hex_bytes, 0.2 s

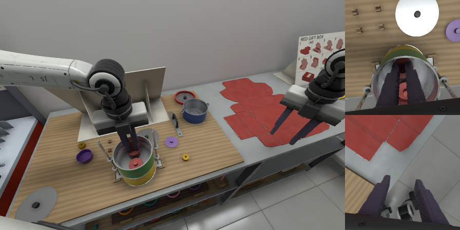R 380 390 292, 0 100 0, 71 0 -71, 49. L -133 410 257, 0 100 -1, 95 0 31, 12. Base. Head 13 45. Camera 530, 0 71 71, 100 0 0

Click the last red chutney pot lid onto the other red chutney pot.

8008008008008008009D17F8802859800800800FFF800800800800800
